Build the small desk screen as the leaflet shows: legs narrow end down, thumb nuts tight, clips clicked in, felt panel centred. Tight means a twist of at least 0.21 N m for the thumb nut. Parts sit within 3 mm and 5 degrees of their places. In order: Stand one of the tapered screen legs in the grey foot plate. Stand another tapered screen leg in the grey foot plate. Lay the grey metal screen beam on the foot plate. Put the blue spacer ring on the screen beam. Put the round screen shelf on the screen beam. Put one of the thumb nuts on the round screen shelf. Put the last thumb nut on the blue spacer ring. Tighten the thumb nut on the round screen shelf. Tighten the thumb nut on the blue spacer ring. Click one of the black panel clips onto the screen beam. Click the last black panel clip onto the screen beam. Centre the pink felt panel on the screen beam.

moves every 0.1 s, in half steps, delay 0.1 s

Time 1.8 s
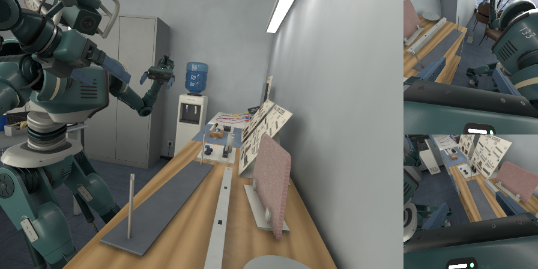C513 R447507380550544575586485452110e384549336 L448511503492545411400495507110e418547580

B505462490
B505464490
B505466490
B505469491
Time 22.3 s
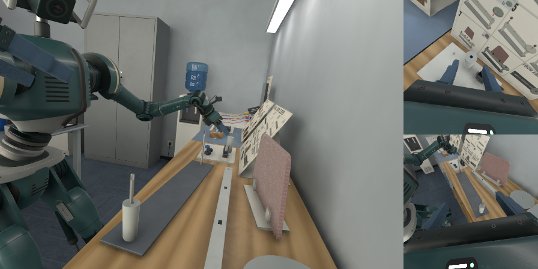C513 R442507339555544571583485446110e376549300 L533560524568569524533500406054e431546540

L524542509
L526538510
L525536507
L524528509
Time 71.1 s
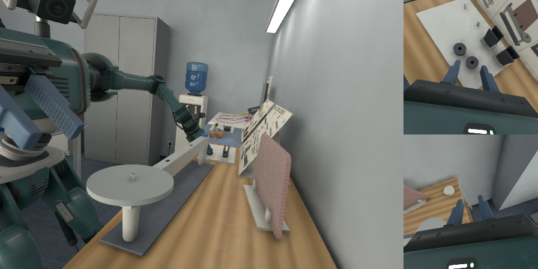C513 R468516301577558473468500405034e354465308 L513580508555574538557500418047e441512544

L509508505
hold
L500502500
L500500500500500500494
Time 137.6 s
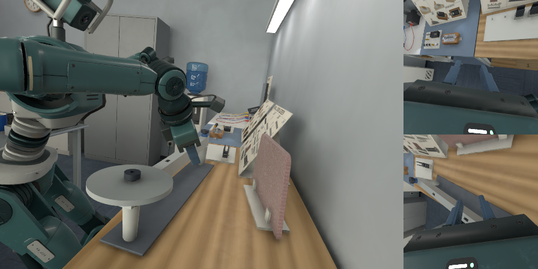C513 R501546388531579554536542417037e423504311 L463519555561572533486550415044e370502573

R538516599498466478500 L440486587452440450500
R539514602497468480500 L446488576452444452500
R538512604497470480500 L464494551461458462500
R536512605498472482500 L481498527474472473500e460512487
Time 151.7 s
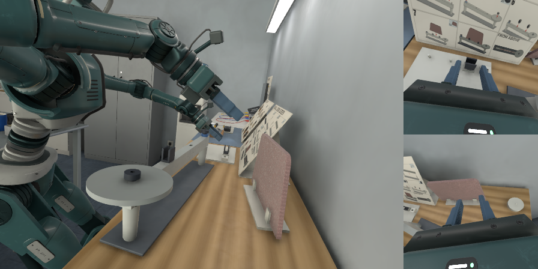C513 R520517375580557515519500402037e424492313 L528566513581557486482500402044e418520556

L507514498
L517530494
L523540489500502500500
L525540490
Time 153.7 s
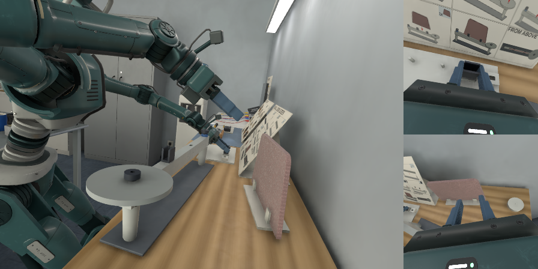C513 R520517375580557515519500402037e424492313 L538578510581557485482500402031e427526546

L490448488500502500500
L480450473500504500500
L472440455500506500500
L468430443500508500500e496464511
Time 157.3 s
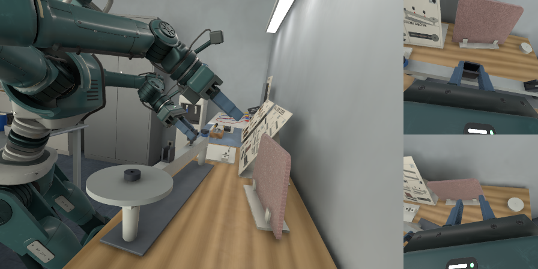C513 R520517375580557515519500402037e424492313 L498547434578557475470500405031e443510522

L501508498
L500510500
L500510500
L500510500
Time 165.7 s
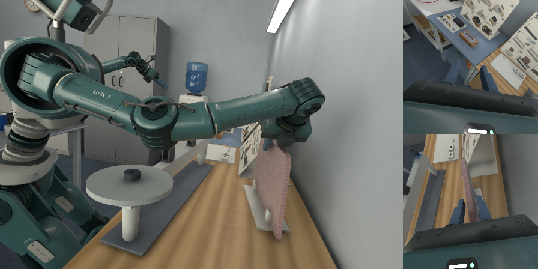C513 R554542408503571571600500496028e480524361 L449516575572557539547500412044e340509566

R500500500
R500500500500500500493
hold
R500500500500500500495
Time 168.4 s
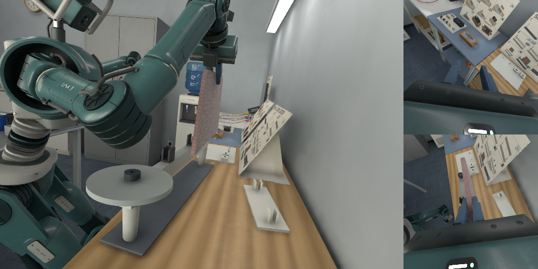C513 R506499415518571569597500476010e468517337 L450516575572557539547500412044e340509566

R400486512501506503500
R424496508502506501500
R451508505500504500500
R476516502
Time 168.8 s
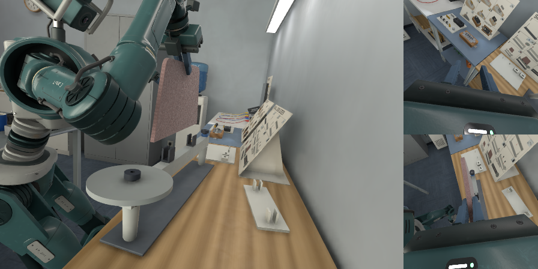C513 R486496417521571568596500470010e464515333 L450516575572557539547500412044e340509566

R492520499
R498516499
R500508500
hold
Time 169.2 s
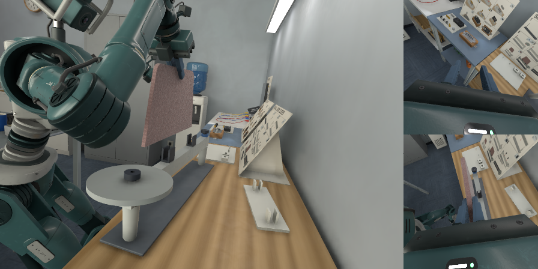C513 R483500418521571567595500470010e461516331 L450516575572557539547500412044e340509566

hold
R516502497
R531504497
R537504499
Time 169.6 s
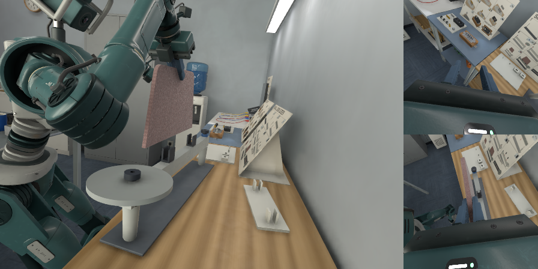C513 R485500417521571567595500470010e462517331 L450516575572557539547500412044e340509566

R532504499
R520504499
R507506498
R500506500
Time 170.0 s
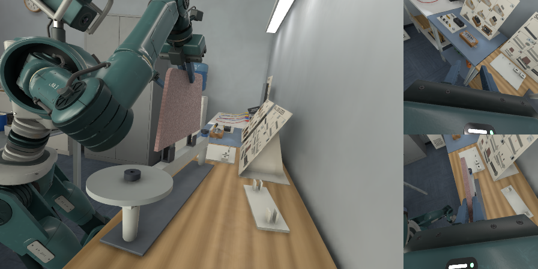C513 R490501417521571567595500470010e462518332 L450516575572557539547500412044e340509566

R500508500
R500508500
R498508499
R498510499
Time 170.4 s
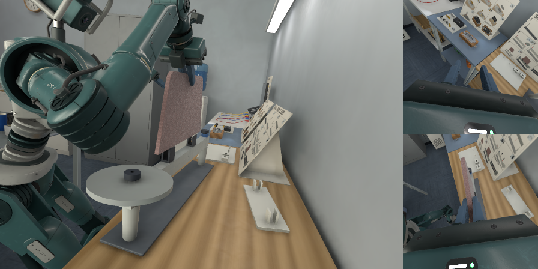C513 R491503417521571567595500470010e461518331 L450516575572557539547500412044e340509566

R500514500
hold
hold
hold
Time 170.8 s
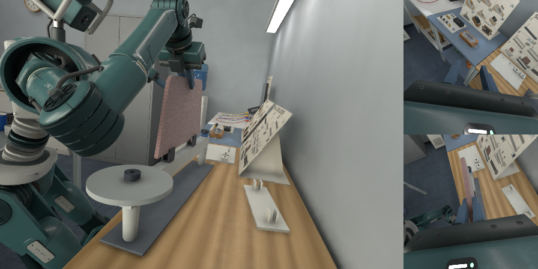C513 R490505417521571567595500470010e460519330 L450516575572557539547500412044e340509566

R500508500
R500516500
R498520499
R499518497
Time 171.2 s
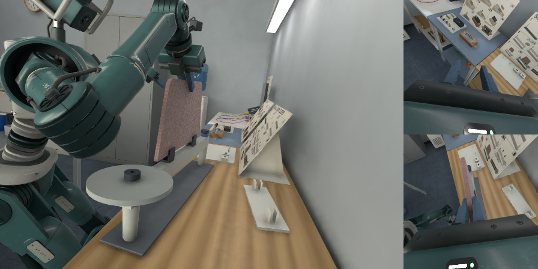C513 R490508417521571567595500470010e459519329 L450516575572557539547500412044e340509566

R501518498
R500516500
R500510500
hold
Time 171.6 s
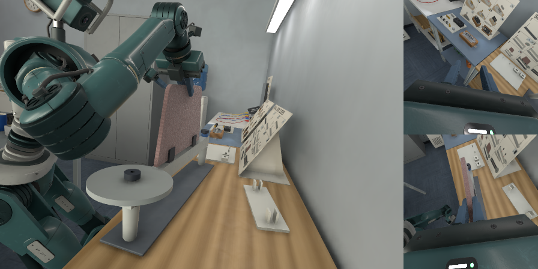C513 R490510417522571567595499470010e456520327 L449516575572557539547500412044e340509566

hold
R500510500501500503520
hold
hold
hold
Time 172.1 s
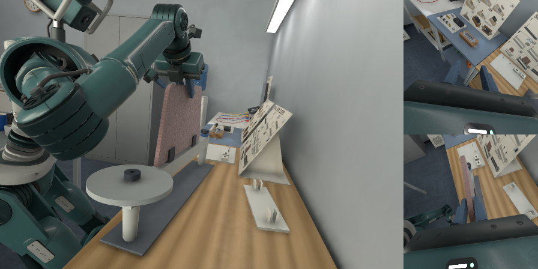C513 R490512417521571568595500470025e455520326 L450516575572557539547500412044e340509566

hold
hold
R501496498
R498478493
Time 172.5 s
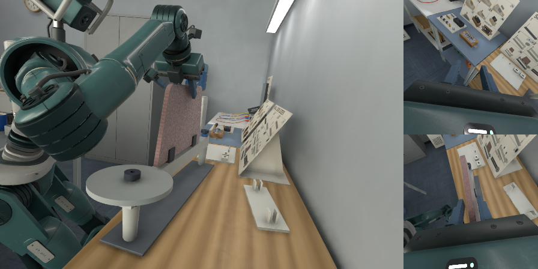C513 R490512417521570568595500470030e455520326 L450516575572557539547500412044e340509566

R495460485500500500520
R488446481
R482436479
R468424477498502499500
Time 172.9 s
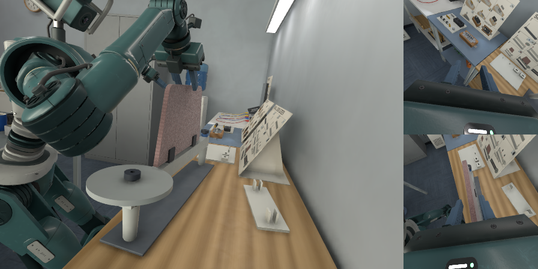C513 R489504414521570568595500470042e457518327 L450516575572557539547500412044e340509566

R455414479
R444410479
R442414478e518446520
R449426481500498500500e509446510 Le504504501
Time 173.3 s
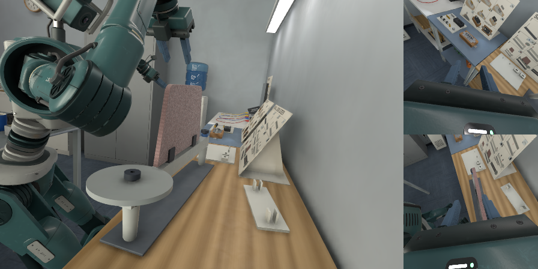C513 R480487409522571567595500469050e463511331 L450516575572557539547500412044e340509566

R461444485e499452504
R478470492e496476499
hold
hold
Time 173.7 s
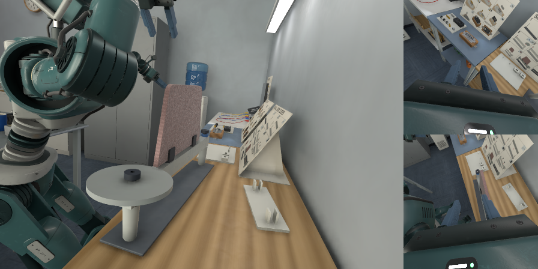C513 R471475406521571567595500470050e463501333 L450516575572557539547500412044e340510567

hold
hold
hold
hold
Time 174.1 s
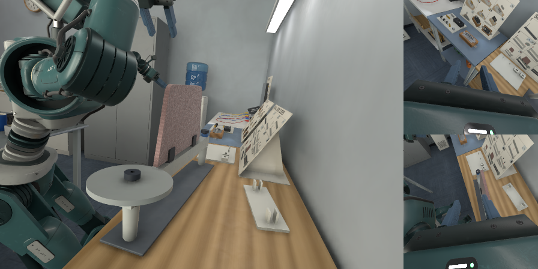C513 R471475406521571568595500470050e463502333 L450516575572557539547500412044e340510567

hold
hold
hold
hold
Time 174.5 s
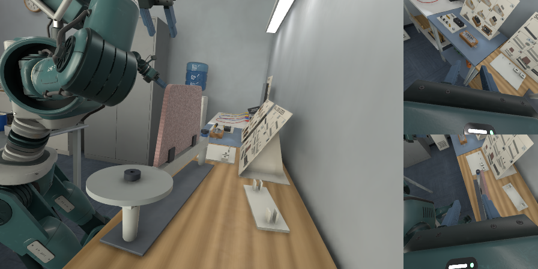C513 R471475406521571568595500470050e463502333 L450516575572557539547500412044e340510567

hold
hold
hold
hold
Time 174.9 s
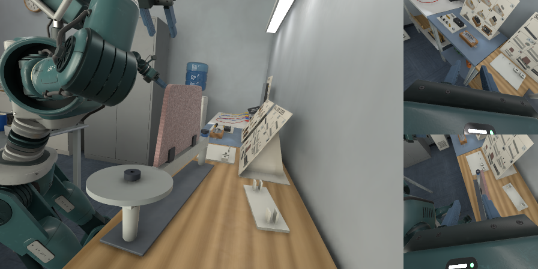C513 R471475406521571568595500470050e463502333 L450516575572557539547500412044e340510567

done
